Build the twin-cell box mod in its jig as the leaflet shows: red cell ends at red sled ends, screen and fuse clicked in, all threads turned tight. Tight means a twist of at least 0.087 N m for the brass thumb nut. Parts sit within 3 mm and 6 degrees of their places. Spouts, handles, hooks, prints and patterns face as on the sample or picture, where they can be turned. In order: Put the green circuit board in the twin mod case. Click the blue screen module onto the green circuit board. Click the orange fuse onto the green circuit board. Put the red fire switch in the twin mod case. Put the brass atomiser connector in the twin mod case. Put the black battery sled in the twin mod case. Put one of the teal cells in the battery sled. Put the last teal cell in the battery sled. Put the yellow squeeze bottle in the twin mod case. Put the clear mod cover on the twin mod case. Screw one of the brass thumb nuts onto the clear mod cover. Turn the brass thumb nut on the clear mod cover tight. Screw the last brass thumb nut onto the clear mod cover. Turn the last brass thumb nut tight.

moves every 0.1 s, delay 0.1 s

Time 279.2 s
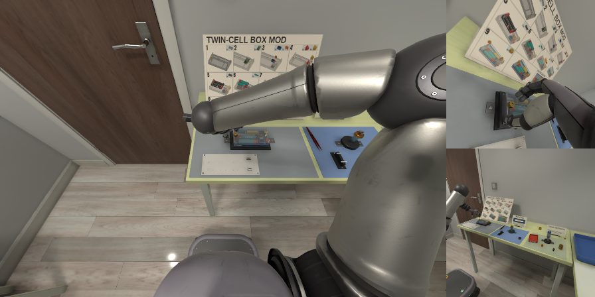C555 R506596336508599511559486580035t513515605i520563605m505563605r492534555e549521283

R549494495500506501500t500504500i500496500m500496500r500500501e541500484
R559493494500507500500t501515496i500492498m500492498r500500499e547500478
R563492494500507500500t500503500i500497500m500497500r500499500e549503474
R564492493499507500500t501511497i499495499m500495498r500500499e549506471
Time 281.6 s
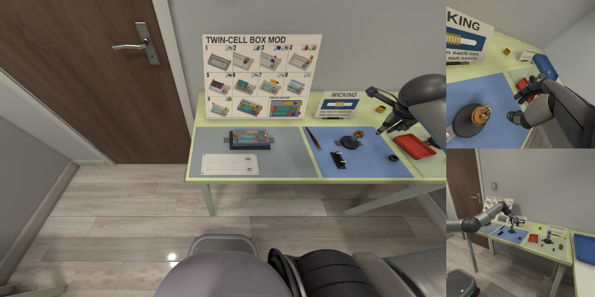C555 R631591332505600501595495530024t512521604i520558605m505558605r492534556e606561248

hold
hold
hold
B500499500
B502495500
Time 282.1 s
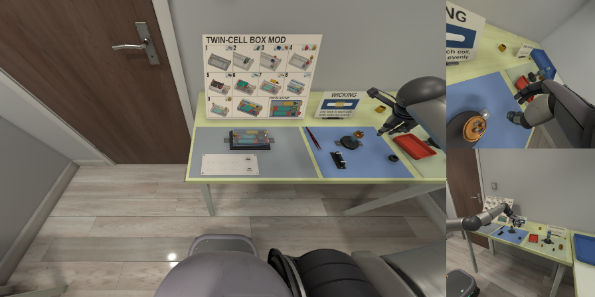C555 R634593333505600501597495525024t512521604i520558605m505558605r492534556e605559251

B505486500
R500500500 B508476500
B511465500
B515456500
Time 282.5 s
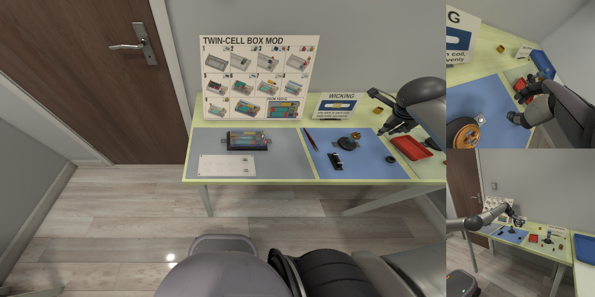C555 R634593333505600501597495525024t512521604i520558605m505558605r492534556e606560251

B518448500
B520442500
B521437500
B522434500
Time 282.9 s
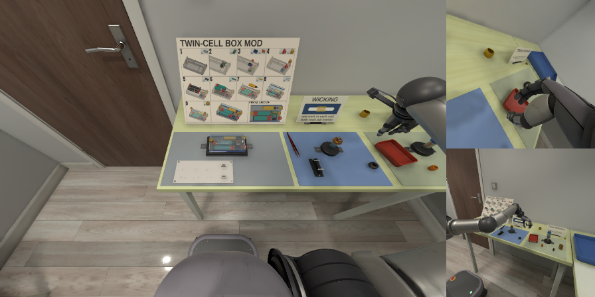C555 R634593333505600501597495525024t512521604i520558605m505558605r492534556e606560250

B522432500
B523432500
B523434500
B522437500
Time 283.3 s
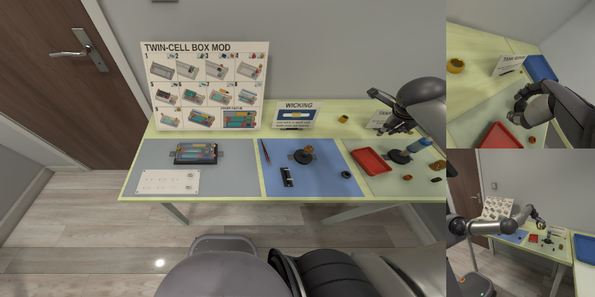C555 R634593333505600501597495525024t512521604i520558605m505558605r492534556e605560251

B519442500
B517448500
B515456500
B512464501
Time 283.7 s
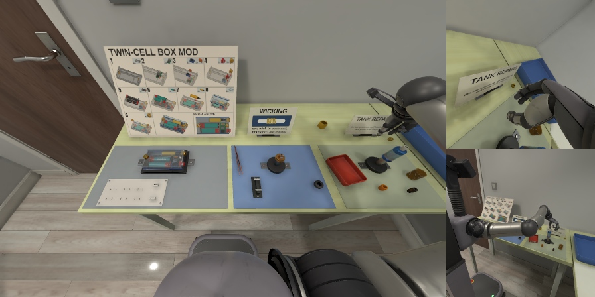C555 R633593333505600501597495525024t512521604i520558605m505558605r492534556e605560250

B509474501
B505485500
hold
hold
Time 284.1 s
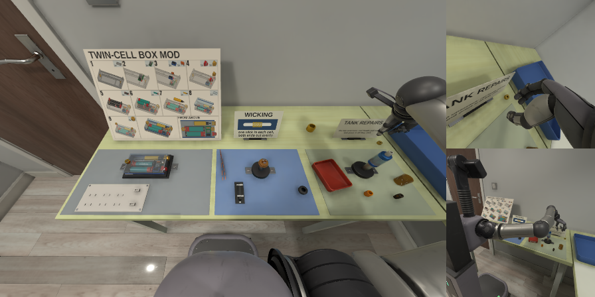C555 R633594333504600501597495525024t512521604i520558605m505558605r492534556e605559250

hold
hold
hold
hold
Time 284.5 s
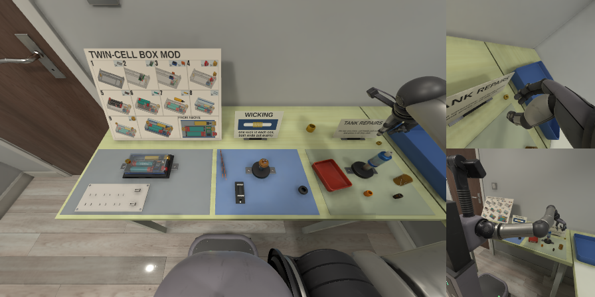C555 R634593333505600501597495525024t512521604i520558605m505558605r492534556e606560251

hold
R506505500500499500500
R515512501500498500500
R528521502500496500500
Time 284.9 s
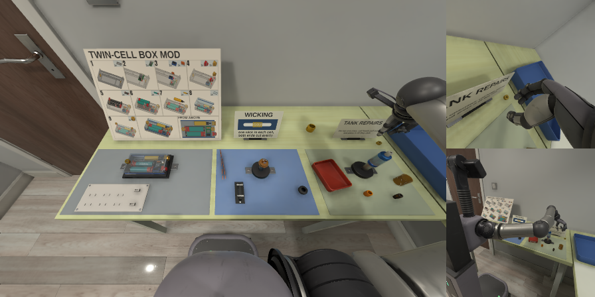C555 R635594333505600501597495526024t512521604i520558605m505558605r492534556e606560251

R535527503500494499500
R533526503500494499500
R526521502
R515511501
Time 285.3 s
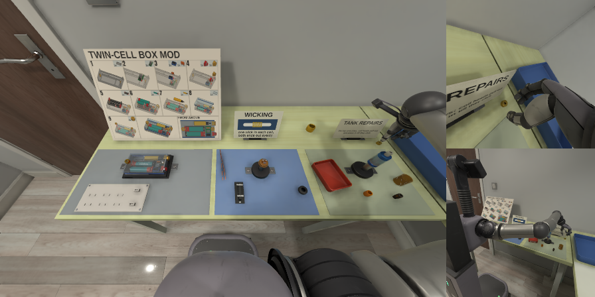C555 R646603334505600501595495531024t512521604i520558605m505558605r492534556e606562251

R507504500501499499500
hold
hold
R499499500500500500500
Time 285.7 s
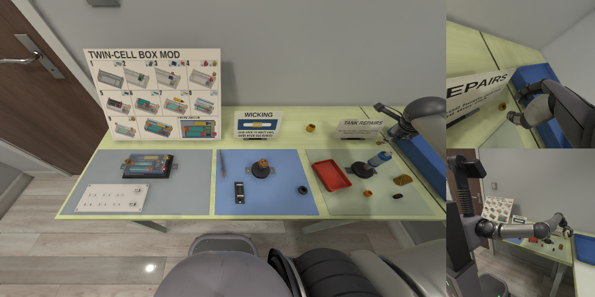C555 R649605334506600502594494533024t512521604i520558605m505558605r492534556e606562252

hold
hold
hold
R497503503
R496508506500500501500
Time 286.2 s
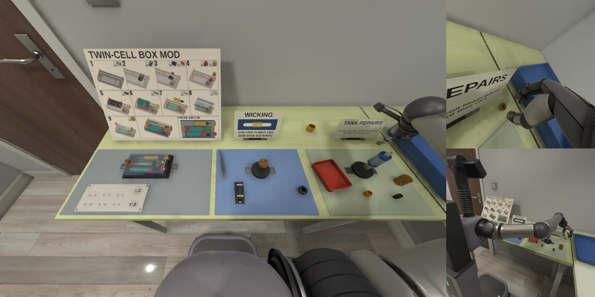C555 R649605334505600502594494533024t512521604i520558605m505558605r492534556e606562252

R496512507
R497513505
R499512502
R499510501
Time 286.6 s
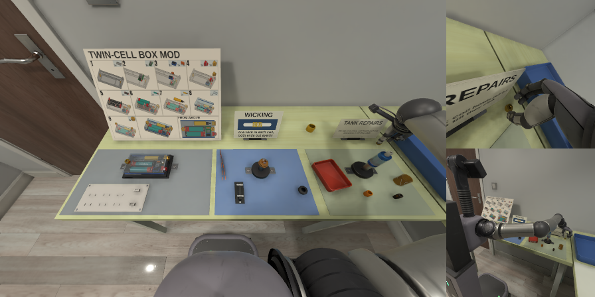C555 R648609336504600502594495533024t512521604i520558605m505558605r492534556e605561254

R499506500
hold
hold
hold
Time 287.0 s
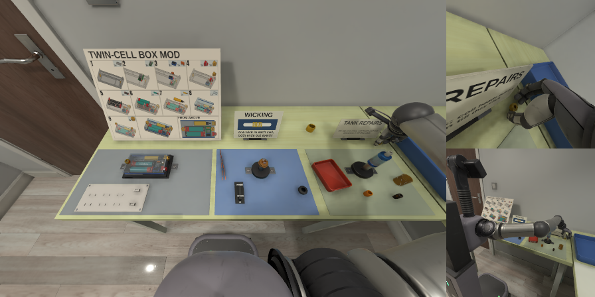C555 R648611337504600502594495533024t512521604i520558605m505558605r492534556e605562254

Rt500503500i500496500m500496500
Rt500504500
Ri500495500m500495500
Rt500503500i500495500m500495500
Rt500503500i500495500m500495500
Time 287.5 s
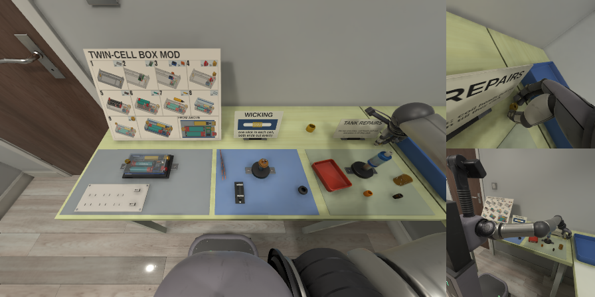C555 R648611337504600502594495533017t512524604i520554605m505554605r492534556e605562254

Ri500495500m500495500
Rt500503500i500495500m500495500
Rt500504500i500495500m500495500
Rt501500500i500499500m500499500
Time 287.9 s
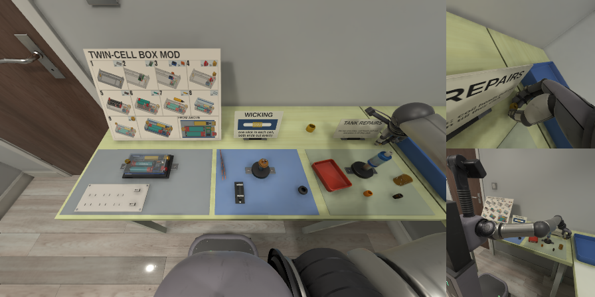C555 R648611337504600502594495533010t512526604i520549606m505548605r492534556e605562254

Rt501505499i500498499m500499499r500500499
Rt501509497i499496498m499497498r500500497
Rt501512496m499495497
Ri499495498
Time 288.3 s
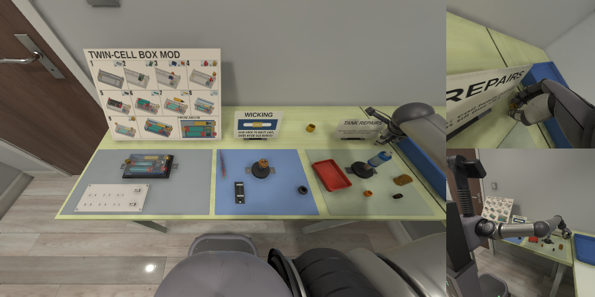C555 R648611337504600502594495533008t513527604i520547605m505548605r492534555e605562254

Rt500509498m500495498r500500498
Rt500508498i499494498r500500498
Rr500500498
Rr500500498
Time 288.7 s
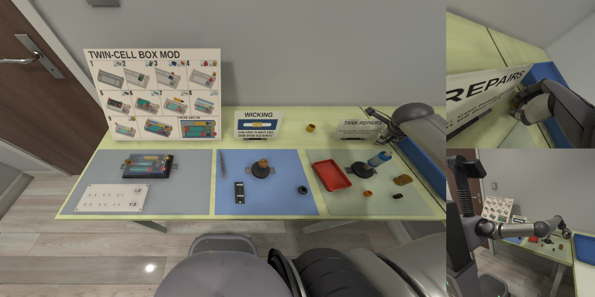C555 R648611337504600502594495533007t513528604i520547605m505547605r492534552e605562254

hold
Rr500500498
R499493500
R498486500500498500500
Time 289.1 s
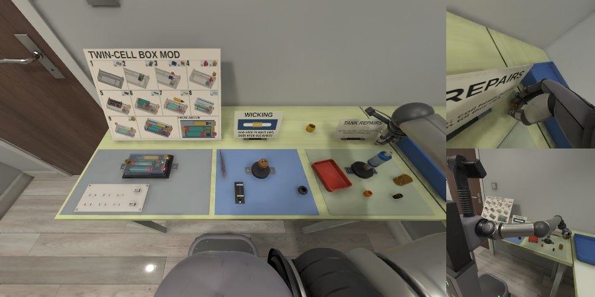C555 R648611337504600502594495533006t513528604i520547605m505547605r492534549e605562254

R491480500500490500500i499495499r500501499
R483479499500479500500
R474482499500468500500
R469484499500462500500
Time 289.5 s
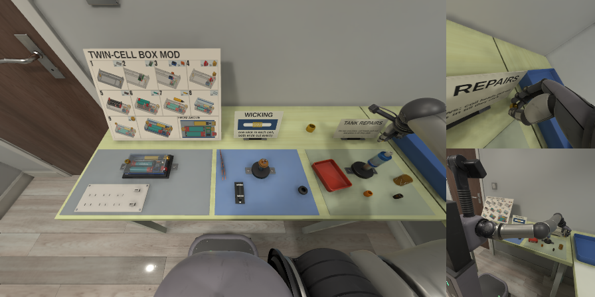C555 R645606337504600502589496546007t513528604i521547606m505547605r492535548e606562251

R466487499500458500500i498495498r500501499
R466487499500458500500
R466489499500457500500
R466489500500457500500t500510497r500501499
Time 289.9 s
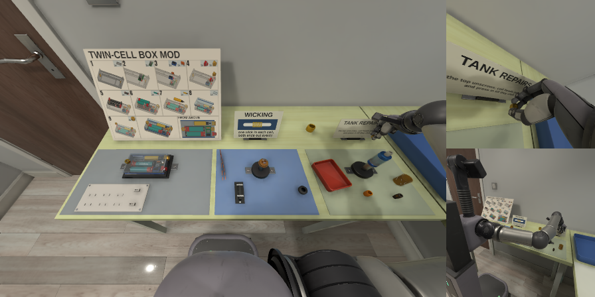C555 R633601337502600504557496582007t513527604i520547606m505547605r492536547e608571243

R465490500500457500500t500511497m500495498
R465491500500457500500t500509497
R465493501501457500500t501510497
R464495501500457500500t501511497
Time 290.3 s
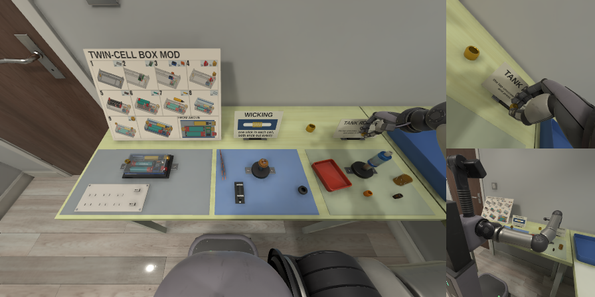C555 R622598337500600504510496599007t512528604i520547606m505547605r492536547e608574241

R464496501500458500500
R464496501500458500500
R464496501500457500500
R464496502501457500500
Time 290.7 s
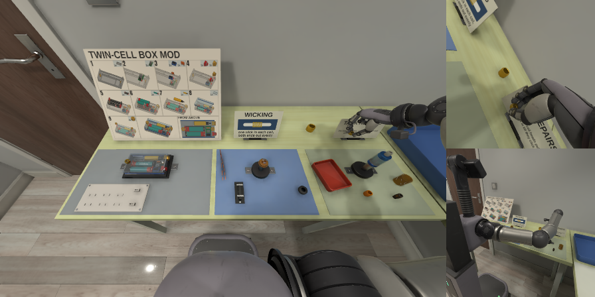C555 R610597337498600504460496592007t512528604i520547606m505547605r492536547e608570243

R463496502500457500500
R463496502500457501500
R463496502500457501500
R463496502500457501500
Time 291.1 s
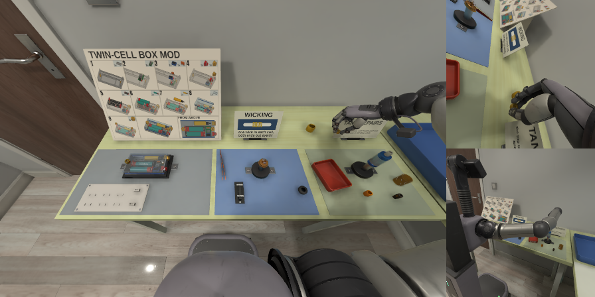C555 R597596338497600502420496560007t512528604i520547606m505547605r492536547e605560251

R464497502500458500500e484487536
R464496502500458500500
R464497501500458500500
R464497501500457500500
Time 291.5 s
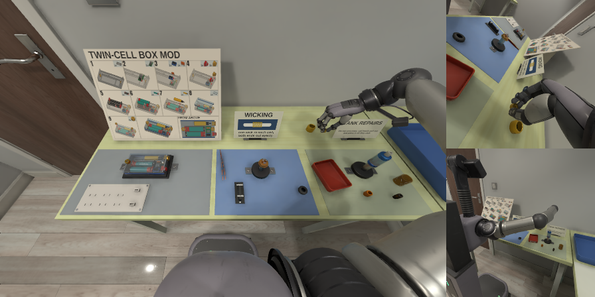C555 R585595338496600500401496514006t512528604i520547606m505547605r492536547e600554263

R464497501500457500500
R464496502500457500500
R464496502500458501500
R465497502500459501500
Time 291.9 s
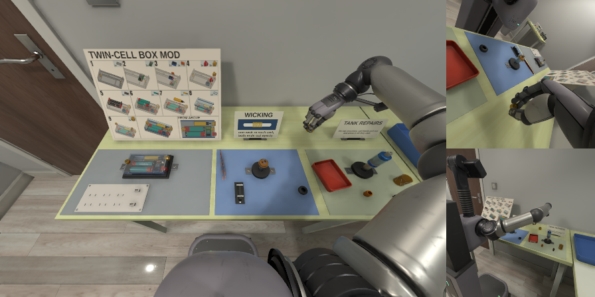C555 R573594339496600498407496464006t512528604i520547606m505547605r492536547e592551276

R468497501500462500500
R472498501500467500500
R482498500500478500500
R491499500
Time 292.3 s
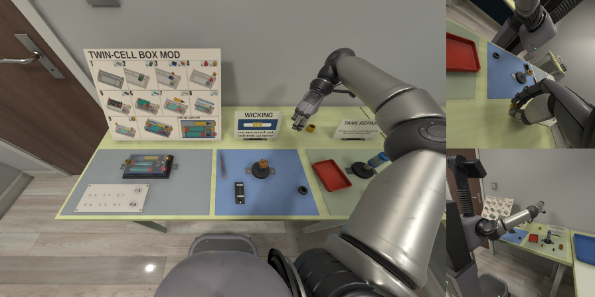C555 R563593339497600496431495427006t512528604i520547606m505547605r492536547e582550286

hold
hold
R499499499
hold
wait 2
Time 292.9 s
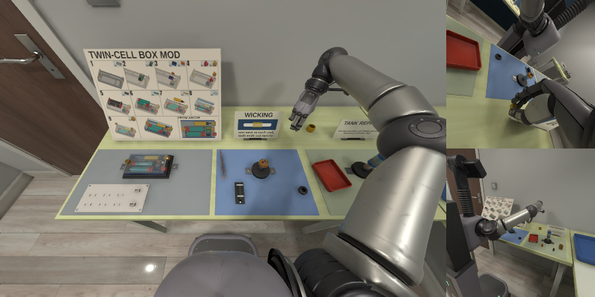C555 R561593339497600496435495424006t512528604i520547606m505547605r492536547e579550288

R499498498
hold
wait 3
B499502500
B497509500
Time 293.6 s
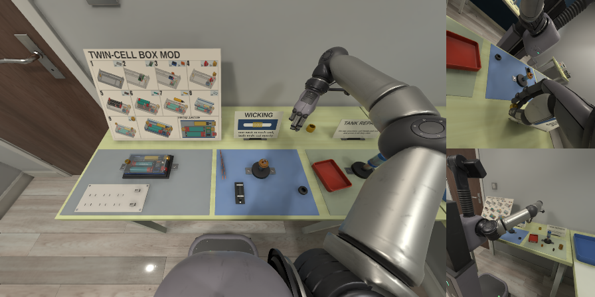C555 R561593339497600496435495424006t512528604i520547606m505547605r492536547e580550288

B494518500
R497498499 B491529500
B489538500
Rt502510496i499494497m500494497 B486547500
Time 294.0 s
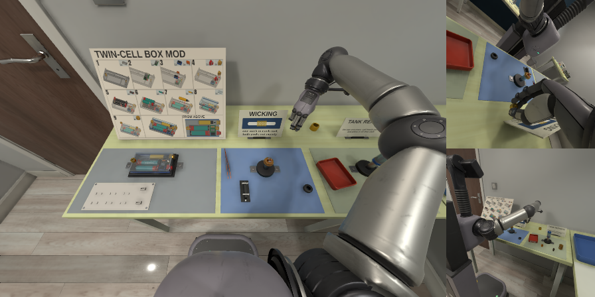C555 R561593339497600496435494424006t512528604i520547606m505547605r492536547e579549288

B484553500
B482559500
B480564499
B479568499
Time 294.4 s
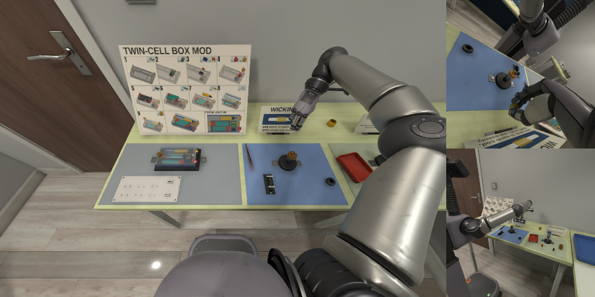C555 R561593339497600496435495424006t513527604i520546605m506547605r492536547e579550288

B479569500
B479569500
B479568500
B480566500
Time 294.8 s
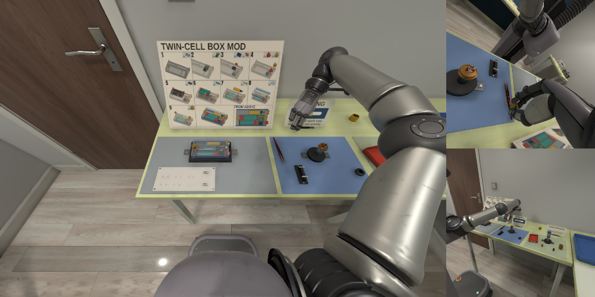C555 R561593339497600496435495424006t513527604i520546605m506547605r492536547e580550288

B481561500
B483556500
B485549500
B487541500
